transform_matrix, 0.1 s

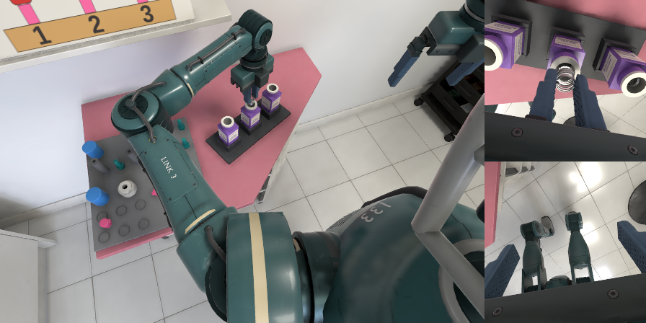R 392 -140 357, 0 0 -100, 0 -100 0, 110. L 528 186 161, 1 -1 -100, 65 -76 1, 20. Base. Camera 54 235 705, 44 -2 -90, -4 -100 1
right matrix: 1.000 0.000 0.000 0.392 0.000 -1.000 0.000 -0.140 0.000 0.000 -1.000 0.357; gripper: 0.110
left matrix: 0.763 0.646 0.007 0.528 0.646 -0.763 -0.007 0.186 0.001 0.010 -1.000 0.161; gripper: 0.020
base: 0.000 0.000 0.000

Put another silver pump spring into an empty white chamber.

left matrix: 0.763 0.646 0.007 0.528 0.646 -0.763 -0.007 0.186 0.001 0.010 -1.000 0.156; gripper: 0.015
